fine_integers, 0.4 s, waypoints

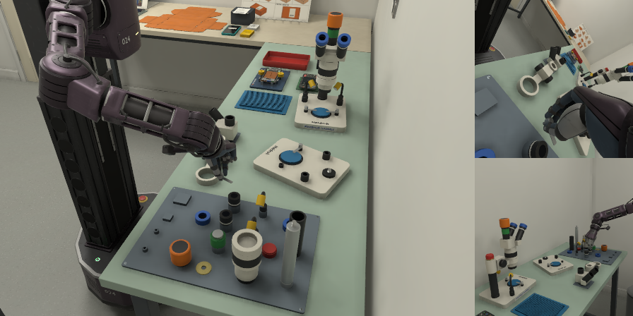R 493 -292 89, 19 1 -98, -8 100 0, 4, tips 13 30 104, 20 46 106, 5 45 105, -8 36 47, -18 35 43. Base. Camera 732 -965 651, -23 78 -59, 96 28 0
49274,-29209,8897,-1146,29465,38,368,1271,2953,10432,2001,4621,10601,518,4542,10522,-842,3646,4685,-1837,3528,4299,0,0,0

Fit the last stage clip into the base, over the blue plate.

56636,-19423,7476,427,29489,-79,0,1471,4253,10032,1801,3621,10201,511,4204,10378,-851,3668,4669,-1808,3530,4308,8,-10,0
